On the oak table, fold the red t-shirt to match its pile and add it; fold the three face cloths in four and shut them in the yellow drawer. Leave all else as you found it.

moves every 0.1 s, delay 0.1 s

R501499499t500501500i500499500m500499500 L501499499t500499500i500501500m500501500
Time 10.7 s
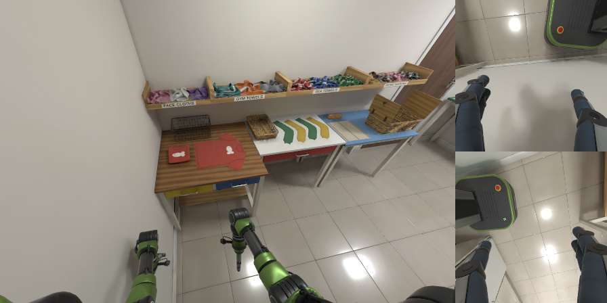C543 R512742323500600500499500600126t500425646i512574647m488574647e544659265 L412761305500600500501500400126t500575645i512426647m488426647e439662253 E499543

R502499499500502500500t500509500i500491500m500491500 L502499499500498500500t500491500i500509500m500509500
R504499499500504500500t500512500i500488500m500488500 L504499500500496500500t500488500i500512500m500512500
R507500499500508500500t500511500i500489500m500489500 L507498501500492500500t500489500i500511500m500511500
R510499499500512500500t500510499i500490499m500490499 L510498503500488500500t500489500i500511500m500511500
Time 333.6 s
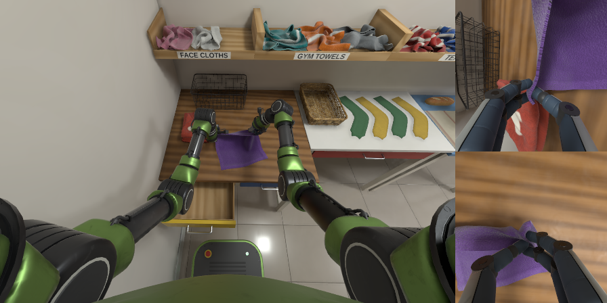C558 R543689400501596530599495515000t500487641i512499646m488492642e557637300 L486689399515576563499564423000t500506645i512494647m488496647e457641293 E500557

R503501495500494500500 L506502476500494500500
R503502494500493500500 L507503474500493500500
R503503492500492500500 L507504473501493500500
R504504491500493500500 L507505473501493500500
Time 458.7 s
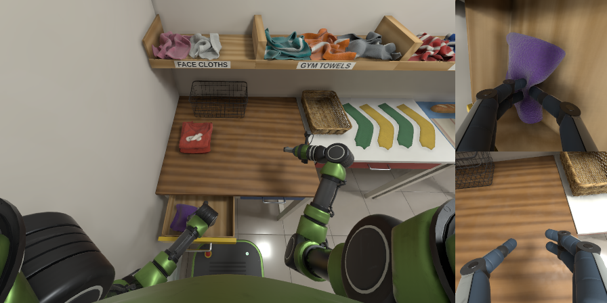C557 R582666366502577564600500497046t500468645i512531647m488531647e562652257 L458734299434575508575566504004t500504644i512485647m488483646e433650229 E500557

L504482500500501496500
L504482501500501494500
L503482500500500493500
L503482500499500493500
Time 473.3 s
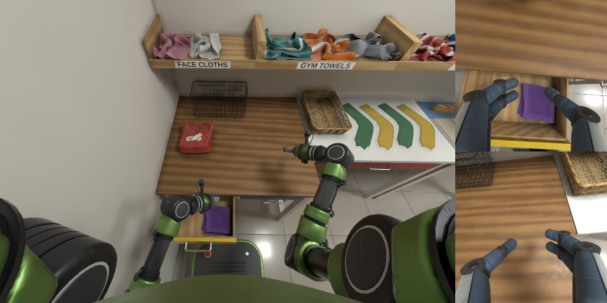C557 R582666366502577564600500497046t500468645i512531647m488531647e562652257 L478688317501588547600500497040t500529645i512472646m488472646e434643209 E500557

L488482532512500500500
L490486526509500500500
L492490520507500500500
L495494512
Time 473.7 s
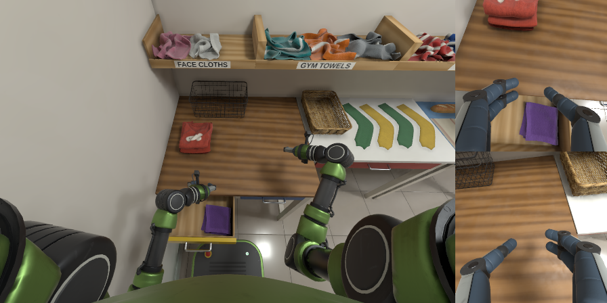C557 R582666366502577564600500497046t500468645i512531647m488531647e562652257 L474682329501581558600500497040t500529645i512472646m488472646e440645212 E500557

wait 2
L500500499
hold
L500499500t500496500i500503500m500504500
L500494504501500500500t500489500i500511500m500511500
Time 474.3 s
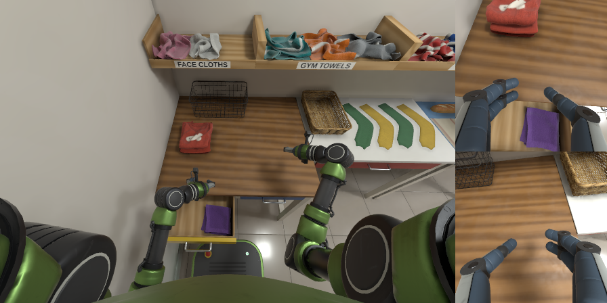C557 R582666366502577564600500497046t500468645i512531647m488531647e562652257 L473681331501580560600500497040t500529645i512472646m488472646e441646213 E500557

L499488510502500500500t500493498i500505499m500505499
L499480517504500500500t500498500i500501500m500502500
L498474523505500499500t500496500i500504500m500504500
L498467529506500499500t500498501i500503501m500503501
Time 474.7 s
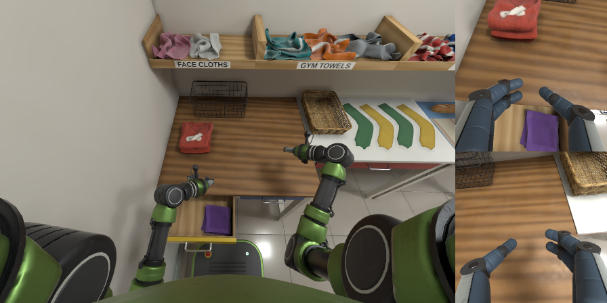C557 R582666366502577564600500497046t500468645i512531647m488531647e562652257 L473677334501579562600500497026t500522644i512478646m488479646e442647216 E500557

L498463533506500500500t500497501m500504501
L497461535506500500500t500497499i500502499m500502499
L497461535507500500500t500486495i500510497m500511496
L497460535507500500500t500499500i500502500m500501500
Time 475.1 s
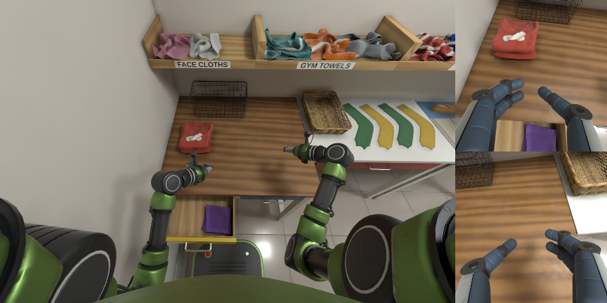C557 R582666366502577564600500497046t500468645i512531647m488531647e562652257 L473665346502574567600500497021t500519645i512481646m488482647e444650227 E500557

L497460535507499500500t500495498i500504499m500504499
L497459535506499500500t500506503i500497502m500496502
L498460535506500500500
L498459535505500500500
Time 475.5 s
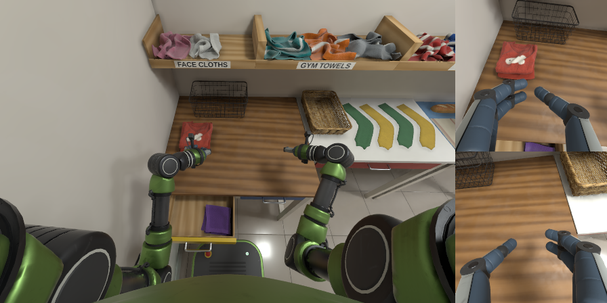C557 R582666366502577564600500497046t500468645i512531647m488531647e562652257 L472651358502568573600500498011t500514644i512485645m488486645e446653242 E500557

L498458534504500500500
L497457533503500500500
L497457533503500500500
L497456533503500500500
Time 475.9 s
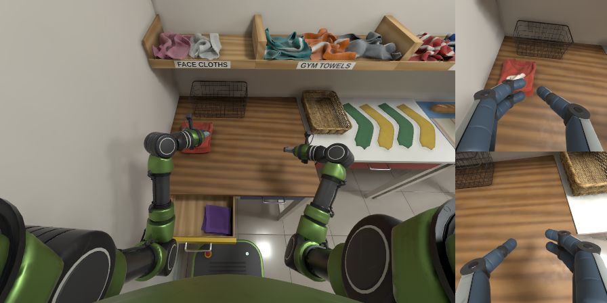C557 R582666366502577564600500497046t500468645i512531647m488531647e562652257 L471636371502565576600500498017t500518646i512483647m488484646e448652260 E500557

L497456533503500500500
L497456533503500500500
L497457533503500500500
L496459533503500500500
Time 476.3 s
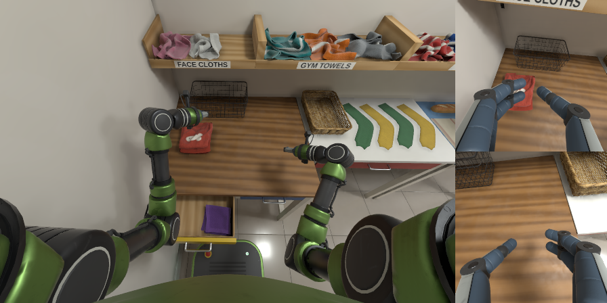C557 R582666365502577564600500497046t500468645i512531647m488531647e562652256 L470621383502562578600500498017t500518646i512483647m488484646e448647279 E500557

L496460534503500500500
L496462536503500500500
L497464538
L497467539502500500500
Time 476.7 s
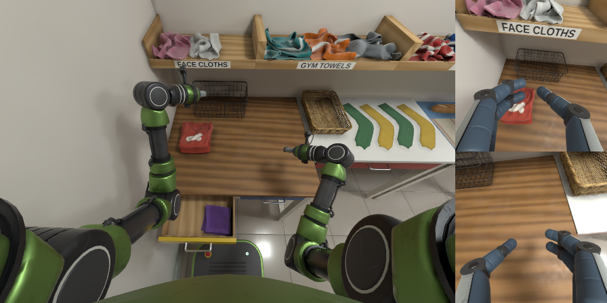C557 R582666365502577564600500497046t500468645i512531647m488531647e562652256 L469607396502560580600500498017t500518646i512483647m488484646e449640296 E500557

L496469541
L496471543
L496473544
L496476543
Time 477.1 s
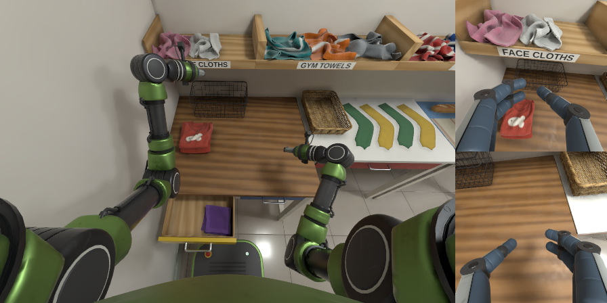C557 R582666365502577564600500497046t500468645i512531647m488531647e562652256 L468596411502559581600501498017t500518646i512483647m488484646e448629310 E500557

L496479539
L497483532
L497487524
L498492513
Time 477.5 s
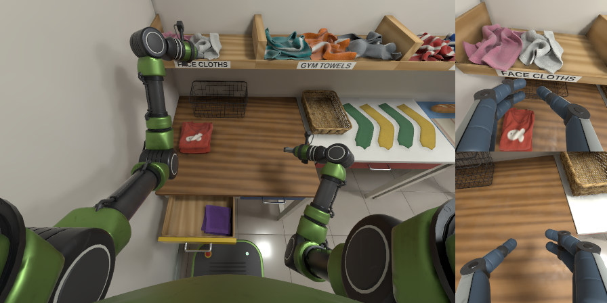C557 R582666365502577564600500497046t500468645i512531647m488531647e562652256 L467589425502559581600500498017t500518646i512483647m488484646e448618320 E500557

L499496505
hold
hold
hold
hold
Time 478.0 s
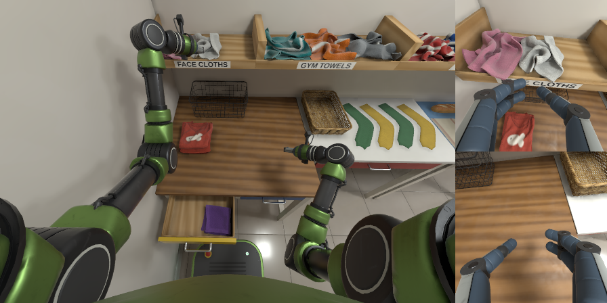C557 R582666365502577564600500497046t500468645i512531647m488531647e562652256 L467587429502558581600501498017t500518646i512483647m488484646e448615323 E500557

L499499502498501500500
L498499507496501500500
L497499513494502500500
L496501517491503500500
L496502521489504501500
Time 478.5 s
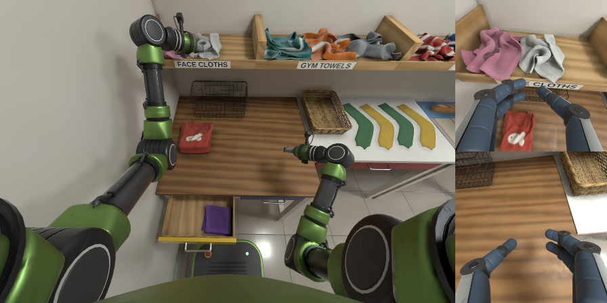C557 R582666365502577564600500497046t500468645i512531647m488531647e562652256 L467587432503561579600500496017t500518646i512483647m488484646e447612325 E500557

L497502523488504501500
L497503523487504501500
L497504521487504501500
L498505519487504501500
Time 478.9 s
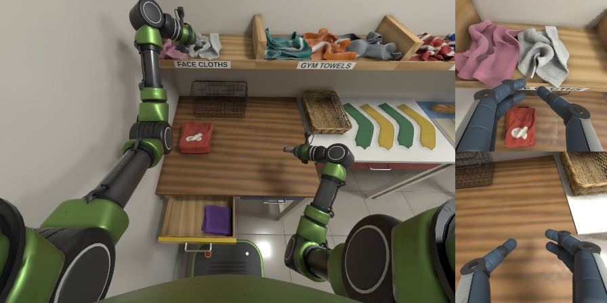C557 R582666365502577564600500497046t500468645i512531647m488531647e562652256 L466589440505572569600501492017t500518646i512483647m488484646e446599333 E500557

L498506518488504501500
L499507516490503501500
L499509514493502500500
L500513512
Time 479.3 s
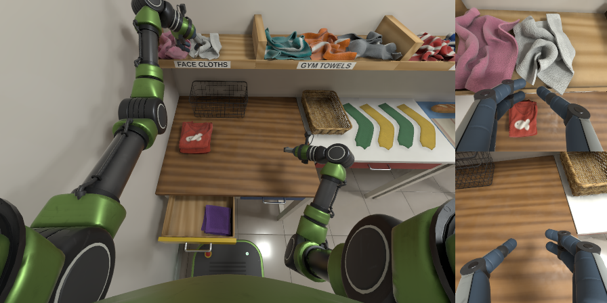C557 R582666365502577564600500497046t500468645i512531647m488531647e562652256 L465591447507582557599500487017t500518646i512483647m488484646e445582339 E500557

L501515512
L501517510
L502517508
L501515505
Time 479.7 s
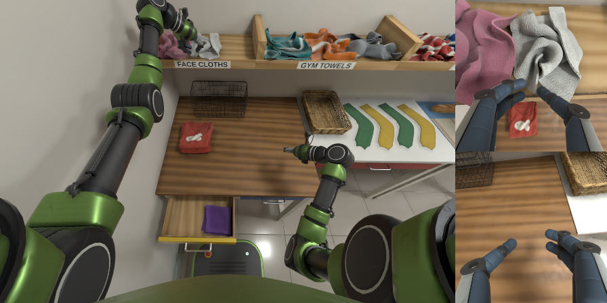C557 R582666365502577564600500497046t500468645i512531647m488531647e562652256 L465597451508584554599500486017t500518646i512483647m488484646e445574340 E500557

L501511503
L501506501
hold
L500500498
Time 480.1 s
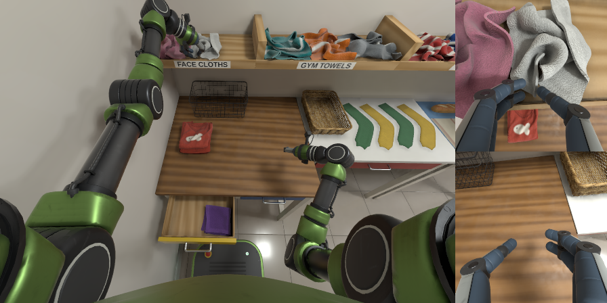C557 R582666365502577564600500497046t500468645i512531647m488531647e562652256 L466601454508584554599500486017t500518646i512483647m488484646e445572341 E500557

hold
hold
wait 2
L500498496
hold
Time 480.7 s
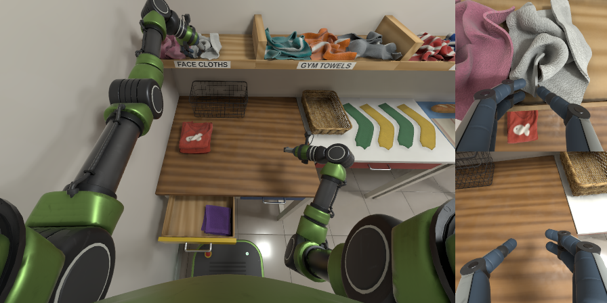C557 R582666365502577564600500497046t500468645i512531647m488531647e562652256 L466602454508584554599500486017t500518646i512483647m488484646e445572341 E500557

hold
L499499497
hold
hold
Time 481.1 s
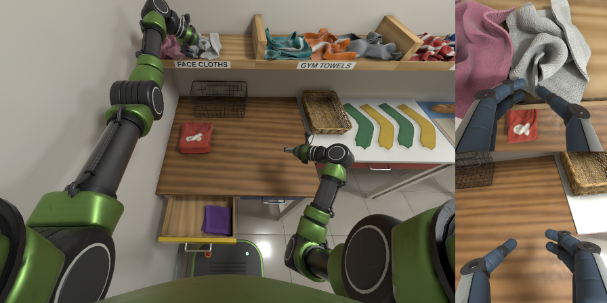C557 R582666365502577564600500497046t500468645i512531647m488531647e562652256 L466601453508584554599500486017t500518646i512483647m488484646e445573341 E500557

L501500499t500495500i500505500m500504500
L502502501m500505500
Lt500494500i500506500
Lt500494500i500506500m500505500
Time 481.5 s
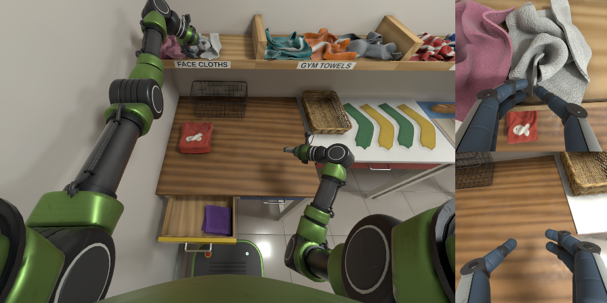C557 R582666365502577564600500497046t500468645i512531647m488531647e562652256 L466602454508584554599500486010t500514646i512487647m488487647e445572341 E500557

Lt500494500i500506500m500505500
Lt500494500i500506500m500505500
Lt500494500i500506500m500505500
Lt500494500i500506500m500505500
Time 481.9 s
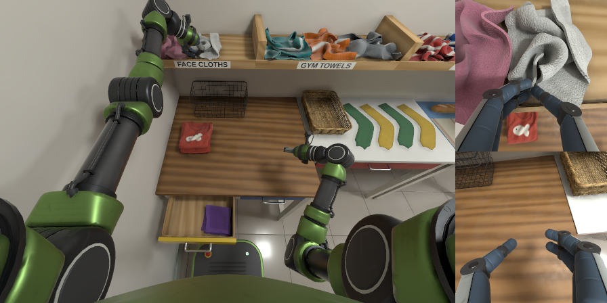C557 R582666365502577564600500497046t500468645i512531647m488531647e562652256 L467602454508584554599500486000t500508646i512493647m488492647e446571341 E500557

Lt500494499i500507499m500506499
Lt500497499m500507499
Lt500495498i500504498m500503499
Lt500484492i500512494m500511495
L500495497501500501500t500473484i500521489m500520489
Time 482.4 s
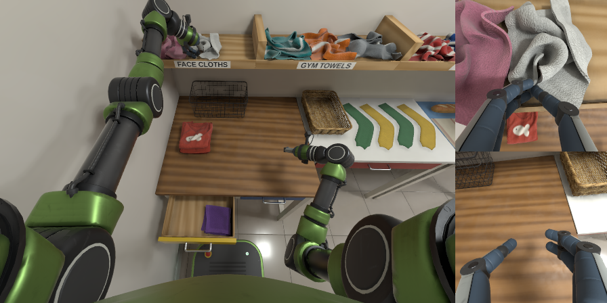C557 R582666365502577564600500497046t500468645i512531647m488531647e562652256 L467602454508584554599500486000t500507647i512495648m488493648e446571341 E500557

L501490497502499501500t500466477i500527484m500526485
L502483496503497502500t500468478
L503478495504496502500
L505475494506496502500t500470479
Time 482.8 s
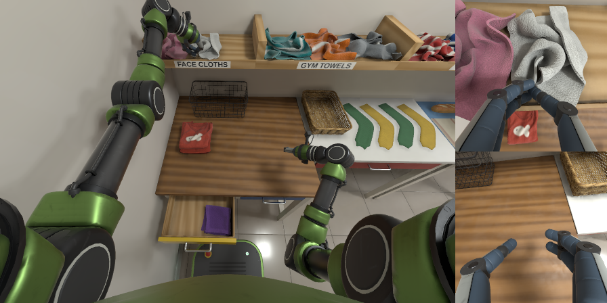C557 R582666365502577564600500497046t500468645i512531647m488531647e562652256 L467598454505582556599502488000t500503646i512497647m488495647e446573340 E500557

L506472493507497502500
L507471493507498501500
L507470493507499501500
L508471493507499500500
